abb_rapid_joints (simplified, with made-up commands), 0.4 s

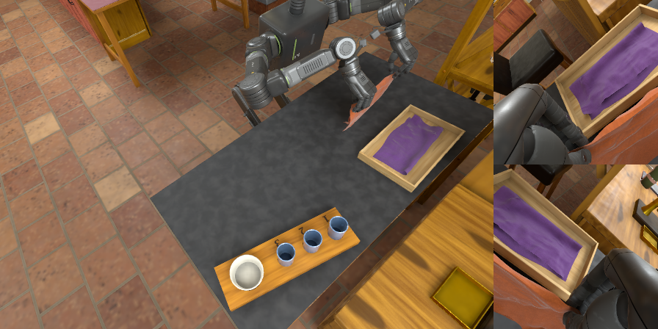R joints 111 44 -78 109 -106 87 -122, 523 -152 172, -1 0 -100, 100 10 -1, 0, tips 13 34 123, 18 46 124, 3 45 124, -13 47 122, -28 49 109. L joints 118 32 -86 106 75 -87 72, 515 73 173, 0 0 -100, -100 4 0, 0, tips 15 -30 124, 19 -44 123, 5 -43 124, -13 -47 122, -27 -49 109. Torso joints 197. Base. Camera 889 -880 892, -50 30 -81, 63 77 -10
T_ROB_R: MoveAbsJ [110.6,44.2,-77.9,108.5,-106.2,87.4,-121.9], v10, fine, tool0;
T_ROB_R: g_MoveTo 0.0;
T_ROB_R: Set_thumb [12.9,33.7,123.2];
T_ROB_R: Set_index [17.7,45.9,123.7];
T_ROB_R: Set_middle [3.5,44.8,124.4];
T_ROB_R: Set_ring [-12.6,47.2,121.9];
T_ROB_R: Set_little [-27.6,48.5,109.5];
T_ROB_L: MoveAbsJ [117.9,31.7,-86.5,106.3,74.6,-87.3,72.4], v10, fine, tool0;
T_ROB_L: g_MoveTo 0.0;
T_ROB_L: Set_thumb [14.8,-29.9,123.6];
T_ROB_L: Set_index [18.7,-44.1,123.3];
T_ROB_L: Set_middle [4.6,-43.5,124.1];
T_ROB_L: Set_ring [-12.7,-47.3,122.0];
T_ROB_L: Set_little [-27.2,-49.0,109.3];
Set_torso [197.0];
Set_base [0.0,0.0,0.0];

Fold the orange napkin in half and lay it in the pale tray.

T_ROB_R: MoveAbsJ [110.7,44.3,-77.8,108.8,-106.1,87.5,-121.9], v10, fine, tool0;
T_ROB_R: Set_thumb [17.5,50.7,117.3];
T_ROB_R: Set_index [19.4,36.0,119.1];
T_ROB_R: Set_middle [4.4,41.3,122.3];
T_ROB_R: Set_ring [-12.6,47.9,121.6];
T_ROB_R: Set_little [-27.8,49.0,109.4];
T_ROB_L: MoveAbsJ [118.0,31.8,-86.4,106.6,74.6,-87.4,72.5], v10, fine, tool0;
T_ROB_L: Set_thumb [16.7,-48.5,117.7];
T_ROB_L: Set_index [19.3,-35.6,119.7];
T_ROB_L: Set_middle [4.8,-40.3,122.3];
T_ROB_L: Set_ring [-12.7,-47.2,122.0];
T_ROB_L: Set_little [-27.1,-49.0,109.3];
Set_base [0.8,-0.5,0.0];
